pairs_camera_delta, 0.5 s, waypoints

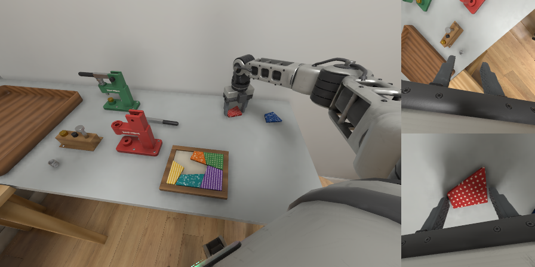R 153 -102 700, 0 66 75, 97 -20 17, 73. L -338 -42 231, -14 35 93, 34 89 -29, 46. Base. Head -26 49. Camera 477, 0 -66 -75

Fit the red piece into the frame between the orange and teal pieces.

R: position x=-3 y=-7 z=-14 rotation rx=+0.7 ry=-1.5 rz=-1.7 grip=-17
